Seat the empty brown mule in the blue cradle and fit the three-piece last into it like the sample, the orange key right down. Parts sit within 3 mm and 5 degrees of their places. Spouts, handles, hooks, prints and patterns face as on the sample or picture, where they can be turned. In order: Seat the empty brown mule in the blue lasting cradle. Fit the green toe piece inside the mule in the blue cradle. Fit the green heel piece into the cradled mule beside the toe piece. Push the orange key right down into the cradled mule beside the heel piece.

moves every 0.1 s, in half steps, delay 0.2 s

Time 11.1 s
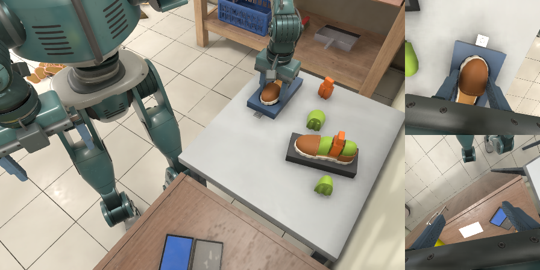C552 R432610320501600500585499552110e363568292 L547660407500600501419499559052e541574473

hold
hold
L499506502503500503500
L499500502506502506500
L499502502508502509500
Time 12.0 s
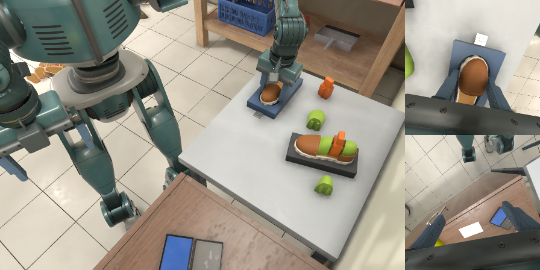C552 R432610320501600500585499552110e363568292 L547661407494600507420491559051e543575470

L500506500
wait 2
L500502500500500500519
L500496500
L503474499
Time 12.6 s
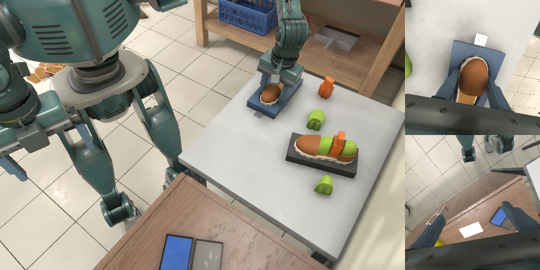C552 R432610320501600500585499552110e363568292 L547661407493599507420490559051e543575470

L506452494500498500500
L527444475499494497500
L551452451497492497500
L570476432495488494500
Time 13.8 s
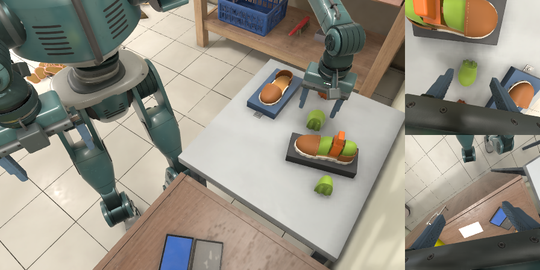C552 R432610320501600500585499552110e363568292 L573652381500600500411499546070e553580450

hold
L501520504500498500500
L503540505e501502496
L501548503e503502490
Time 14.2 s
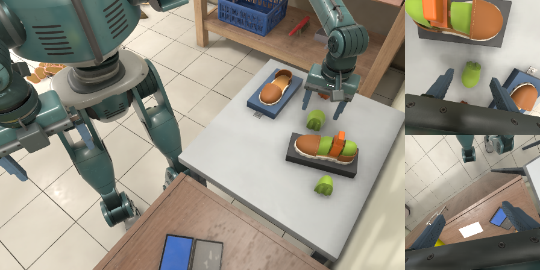C552 R432610320501600500585499552110e363568292 L574652381500600500411500546070e553580450

L500546500498500499489
L499540502
L499530502
L500518500
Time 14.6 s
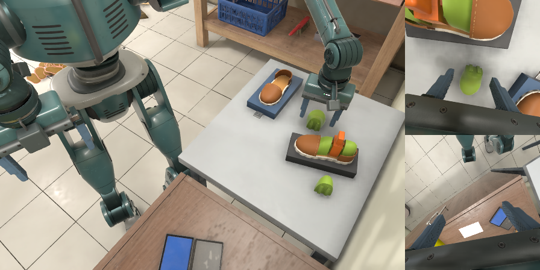C552 R432610320501600501585499552110e363568292 L574662381500600500411500545065e553581448

hold
hold
L500498500500500500460
L500498500500500500460
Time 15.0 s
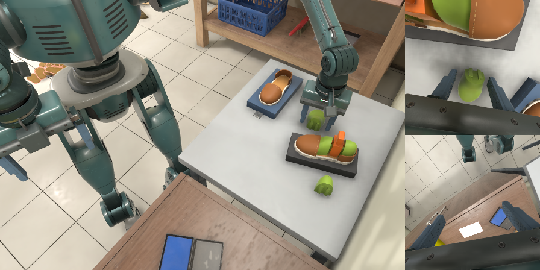C552 R432610320501600500585499552110e363568292 L574666381500600500411500545059e553582447

L500500500500500500460
L500500500500500500460
L500500500500500500490
L500500500500500500490
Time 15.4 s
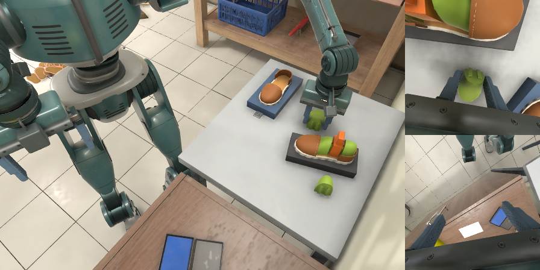C552 R432610320501600500585499552110e363568292 L574666381500600500411500545041e553582447

L500500500500500500490
L500500500500500500490
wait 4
L498478506500512500500
L494458513497528501500
L490456518497548503500
L488468525496562505500
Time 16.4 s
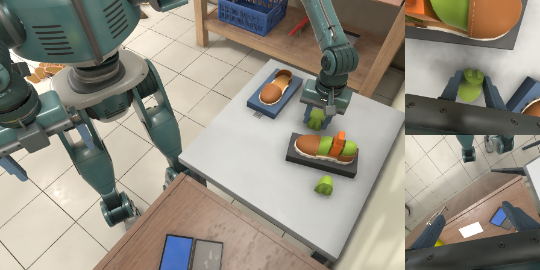C552 R432610320501600501585499552110e363568292 L574664382500600500412500548041e553582448

L487476527496568505500
L487480529496570505500
L487482529496570505500
L487484529496570505500
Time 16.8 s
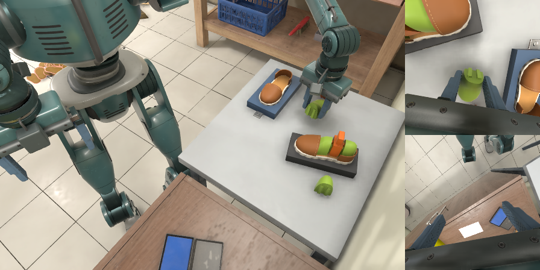C552 R432610320501600501585499552110e363568292 L572657387496600498440500580041e551579456

L487484529498570506500
L487484529500570506500
L487486529500570506500
L488488532502570507500
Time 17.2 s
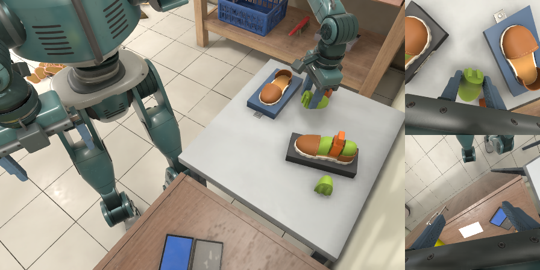C552 R432610320501600500585499552110e363568292 L569653393491600498487500599041e548577461

L488486532502570507500
L488486530503568505500
L488486532503568505500
L488486532503570505500
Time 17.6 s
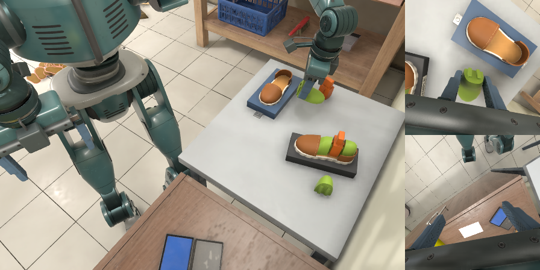C552 R432610320501600500585499552110e363568292 L565650400487599506544500590041e546576465

L490486532505570504500
L490488532505570504500
L490488532505570504500
Re501500498 L492488531506570502500e488500517
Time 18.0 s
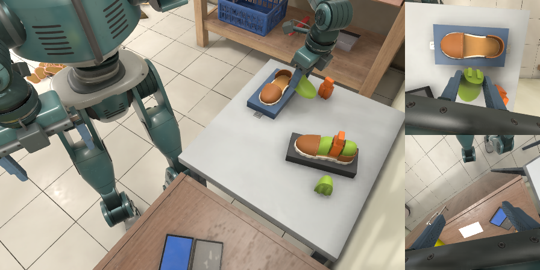C552 R432610320501600500585499552110e363568292 L563647406489598514579500562041e545575467

L492488531506570500500e488502519
L493490529506570500500
L490492531506568500500
L493494529506568500500
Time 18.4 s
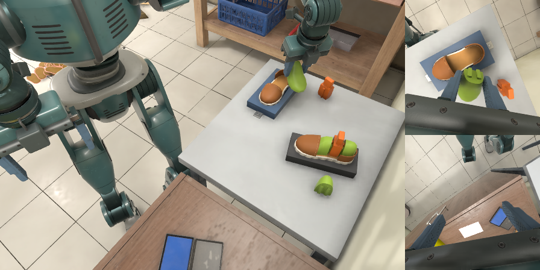C552 R432610320501600500585499552110e363568292 L561644413497597522599500514041e543574471

L493498529506570500500
L493504527505568497500
L493518521503552497500
L496530513503534499500
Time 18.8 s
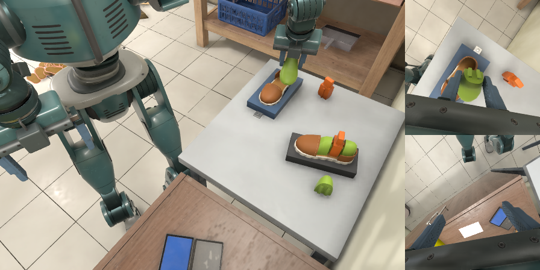C552 R432610320501600500585499552110e363568292 L560643420510596526593500464041e539572476

L498524506502518501500
hold
hold
L498498499500500500500
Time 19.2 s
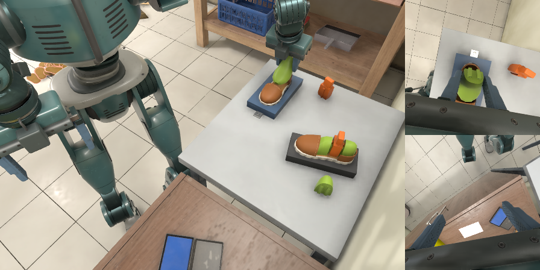C552 R432610320501600500585499552110e363568292 L559648423518595524579500438041e536570479

L498500499
L495510496503500497500
L490520493504500495500
L487524488501500498500
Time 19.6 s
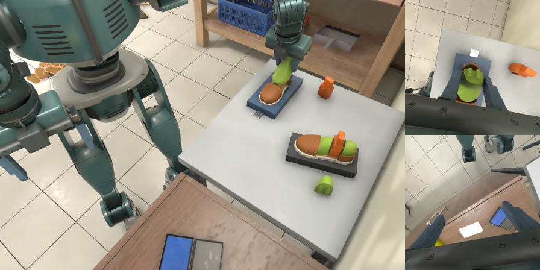C552 R432610320501600500585499552110e363568292 L559648423519595524579500438041e536570479

L486524485494500505500
L486524485486500512500
L488522486480500517500
L490518486475500519500e481500521
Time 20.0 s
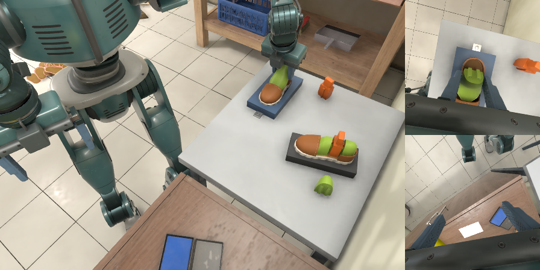C552 R432610320501600500585499552110e363568292 L556653420518596523579500438041e539572476

L490516486475500519500
L486512483480500517500
L483510480486500510500
L476508476492500506500
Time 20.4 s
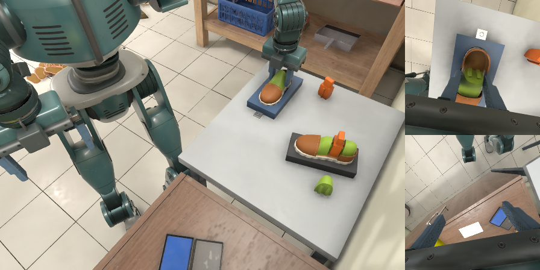C552 R432610320501600501585499552110e363569292 L554658417505600506579500438041e536571480

L470508468
L470506468
hold
L479502479494504506500
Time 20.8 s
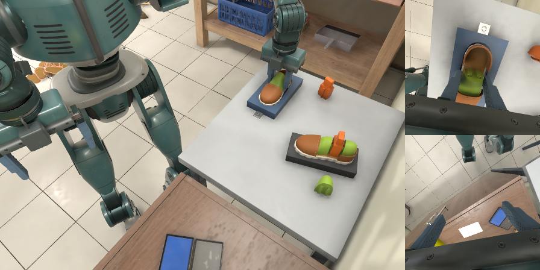C552 R433610321501600500585499552110e363569292 L552659415503600503580499439041e536571480

L479502479
hold
hold
L475502473
L470502468
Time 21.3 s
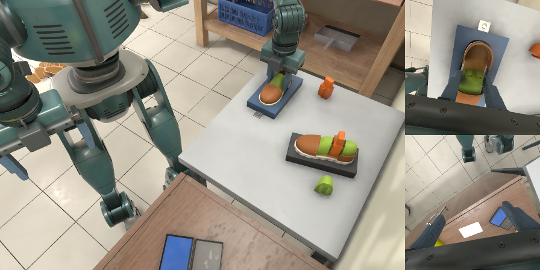C552 R433610321501600500585499552110e363569292 L552659415503600503579499439040e536571479

L469502465
L469502465
L472500470
hold
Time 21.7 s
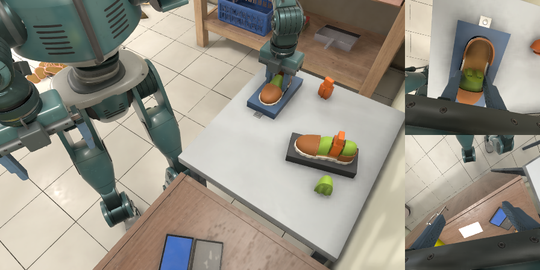C552 R433610321501600500585499552110e363569292 L551659413504600503579499439040e537572478

hold
hold
L488500490
L497500501
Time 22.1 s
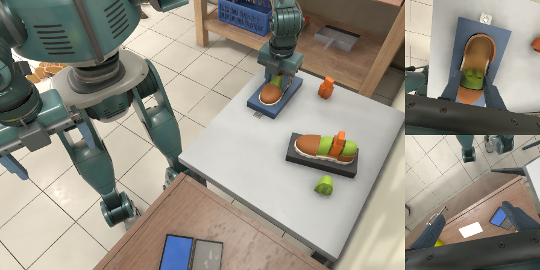C552 R433610321501600500585499552110e363569292 L550659412504600504579499439040e538572477

L501500504
hold
hold
hold
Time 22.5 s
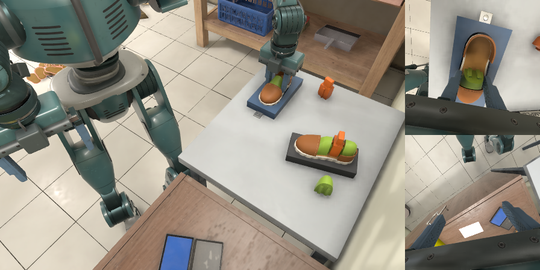C552 R432610320501600501585499552110e363569292 L550659412501600500579499438041e537571478

hold
hold
L501500503500500500519
hold
hold
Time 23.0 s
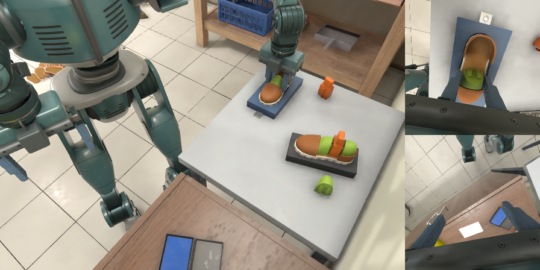C552 R432610320501600500585499552110e363569292 L551659413501600500579499438042e536571479

hold
L501494498
L501468496
L502440488
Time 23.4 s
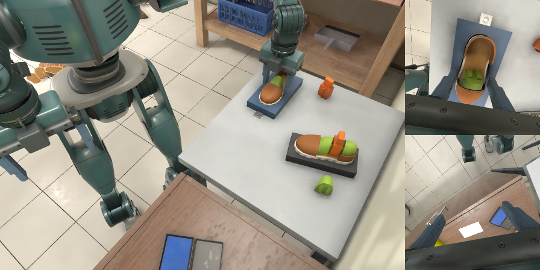C552 R432610320501600500585499552110e363569292 L551659413501600500579499438060e536571479

L510432455500494500500
L517440419502490501497
L524458390502488501500
L526476378500486500500
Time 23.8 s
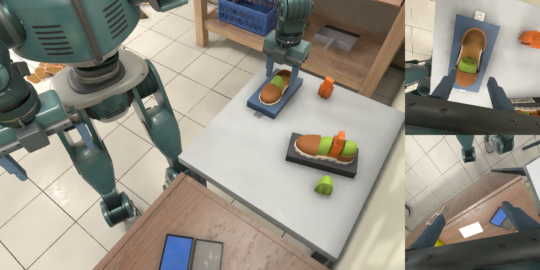C552 R432610320501600500585499552110e363569292 L553645404501600500581500441056e540573475

L525486374498486499500
L525488374500486500500e550518382
L525488376500486500500e538508380
L527486374498486499500
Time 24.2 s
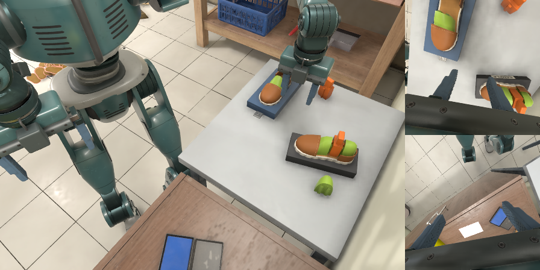C552 R432610320501600500585499552110e363569292 L557641381500600500586500449057e550577458

L525488374498486499500
L525490376498486499500
L525498380499486497500
L524512392499488497500
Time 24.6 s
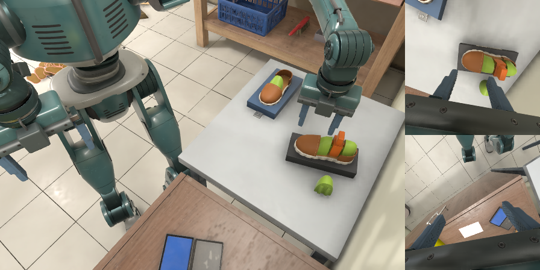C552 R432610320501600500585499552110e363568292 L564638350499600500591501460057e556580424

L518532418498490499500e484512413
L513552447e485514441
L508558475
L502556492
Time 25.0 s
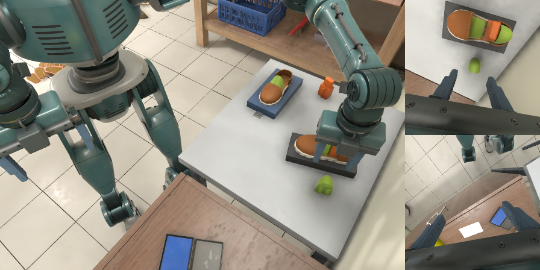C552 R432611320501600500585499552110e363568292 L567643333500600500594501466057e554582408

L500536500
hold
L502500501500498500500
L502500501
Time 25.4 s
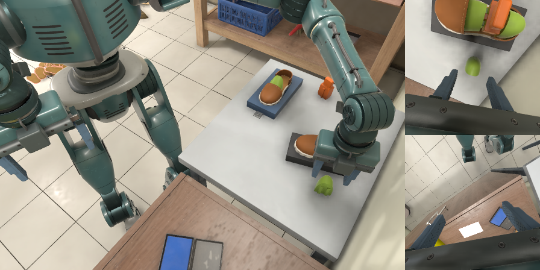C552 R432610320501600500585499552110e363568292 L568652331500600500594500466057e552586403

hold
L499504502
L501524504500504500500
L503546505500508500493
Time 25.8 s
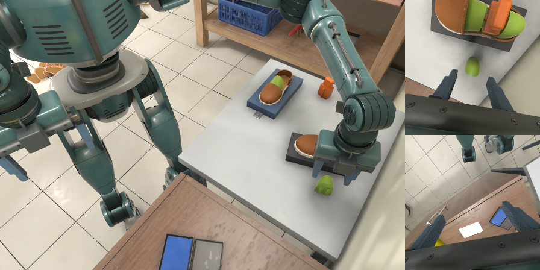C552 R432610320501600500585499552110e363569292 L568652331500600500594500467057e552586403

L501550503
L500538500
L500520500
hold
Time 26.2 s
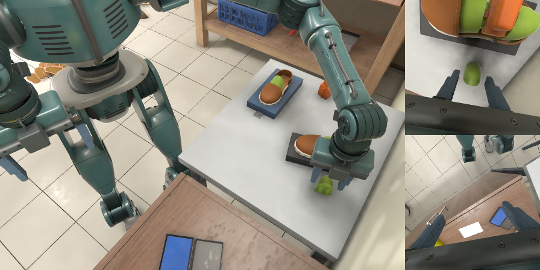C552 R432610320501600500585499552110e363569292 L568660332500600500593500464050e551589403

L500500500
L500500500500500500460
L500500500500500500460
L500500500500500500460
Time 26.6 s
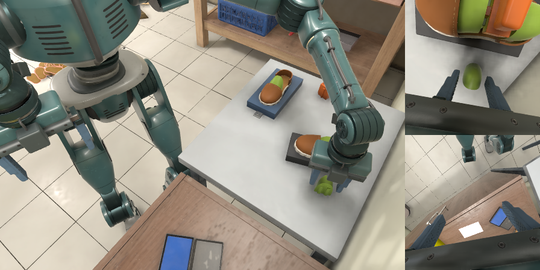C552 R432610320501600500585499552110e363569292 L568662332500600500593500464050e551590403

L500500500500500500463
hold
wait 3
L500472500
L500442500
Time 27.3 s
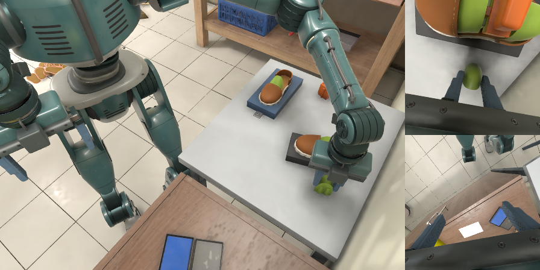C552 R432610320501600500585499552110e363569292 L568662332500600500593500464033e551590403

L500412500
L500402506e510456514
L497404529500504500500e515454538
L495418557500506500500
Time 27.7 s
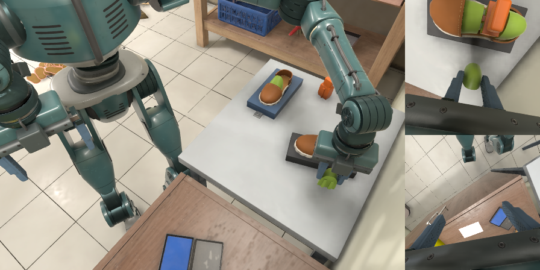C552 R432610320501600500585499552110e363569292 L568651332500600500593500464033e552586404

L491448587500508500500
L489476608502510501500
L487496620502510501500
L487504622501510503500
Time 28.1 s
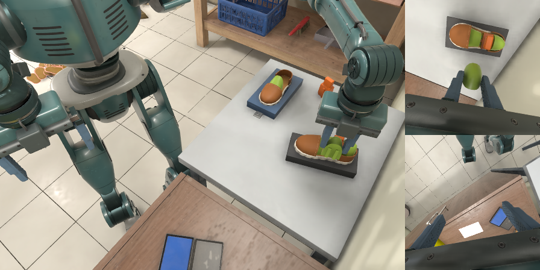C552 R432610320501600501585499552110e363569292 L567634343501600499592499460033e556579417

L487506622501512503500
L487506622502512501500
L487506622500512500500
L487508622499512502500
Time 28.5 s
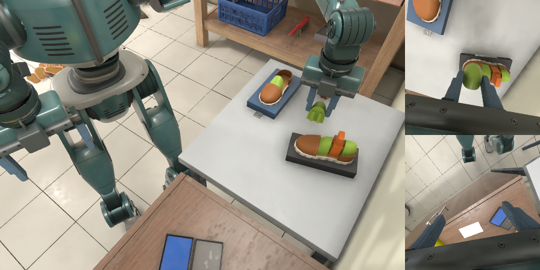C552 R432610320501600501585499552110e363569292 L564634368500600500588500453033e555578443

L487506620501512503500
L488506618502510501500
L488510618500510500500e427484597
L488518612500510500500
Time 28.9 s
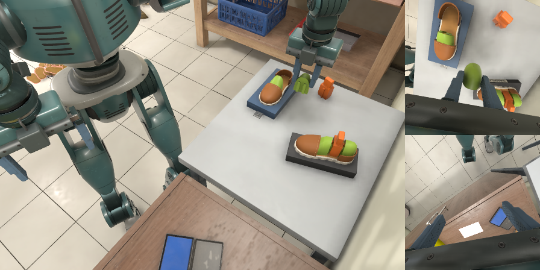C552 R432610320501600501585499552110e363569292 L561635394500600499584500445033e545575467

L491528589500508500500
L492540565502506501500
L497546535502504501500
L500546515
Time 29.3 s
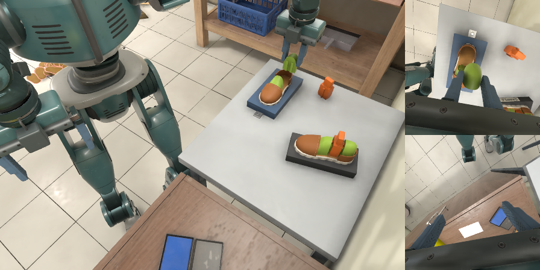C552 R432610320501600500585499552110e363568292 L558640419500600500579500439033e528571487

L501530504
hold
hold
hold
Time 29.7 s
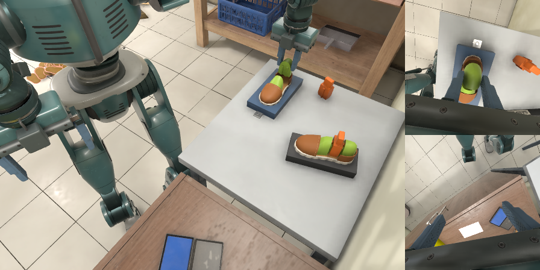C552 R432610320501600500585499552110e363568292 L558648422500600500579500438033e528570487

hold
L498514499
L498528499497500501500
L499532502e506506494
L501528503e506508494
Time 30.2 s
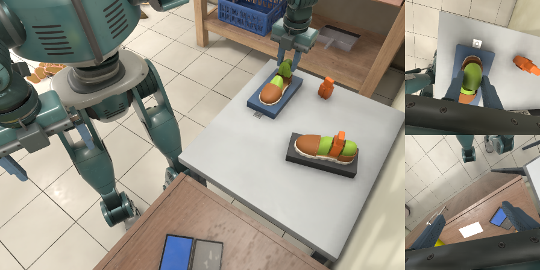C552 R432610320501600500585499552110e363568292 L558650422500600500579500438033e529570486

L503522503e503506499
L505514506
L503506505
hold
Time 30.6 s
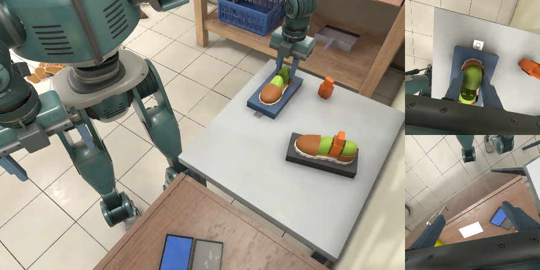C552 R432610320501600501585499552110e363569292 L558655423499600499579500438033e529571486

hold
L501502503
L500500500502500501516
hold
hold
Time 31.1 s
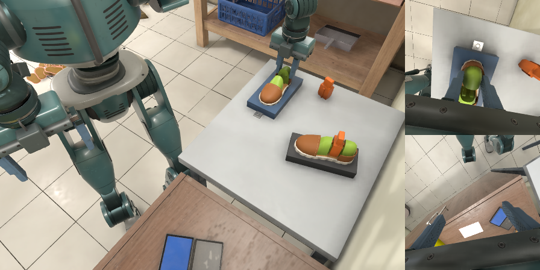C552 R432610320501600500585499552110e363569292 L558655423499600499579500438033e529571486

hold
L500494500
L503468499
L513442493500504500500
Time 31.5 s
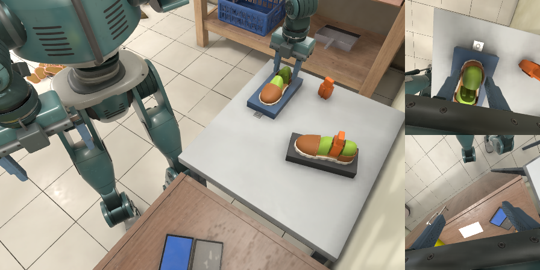C552 R432610320501600500585499552110e363569292 L558655423499600500579501438049e530571485

L548444480501516498500
L587464465501526498500
L607492452500532500500
L607510452500532500500
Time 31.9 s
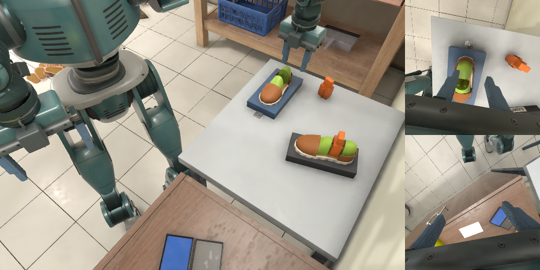C552 R432610320501600500585499552110e363569292 L565645420500600500573500432049e530571485

L588514461499526497500
L561512473499518497500
L531508487501510498500
L512502495
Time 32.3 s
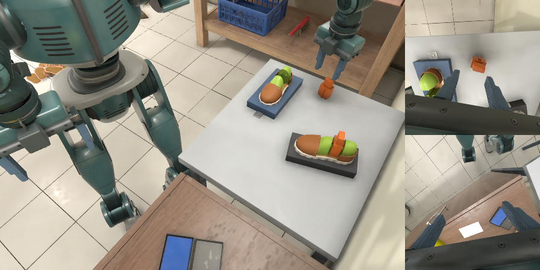C552 R432610320501600500585499552110e363569292 L585646411499600499558500419049e542575472

hold
hold
L498522506
L498544508498500499490
